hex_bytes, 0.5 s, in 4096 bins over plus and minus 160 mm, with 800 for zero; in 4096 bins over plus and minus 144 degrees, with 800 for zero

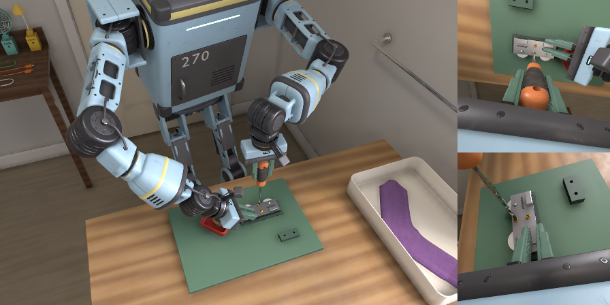R 58 896 617, 72 65 25, 33 0 -94, 10. L 83 754 656, 0 100 2, -97 1 -24, 31. Base. Camera 942, -1 72 70, 100 1 0

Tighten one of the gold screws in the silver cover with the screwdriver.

800800800800800800FFF80C81F8037FD802471FF7800800800
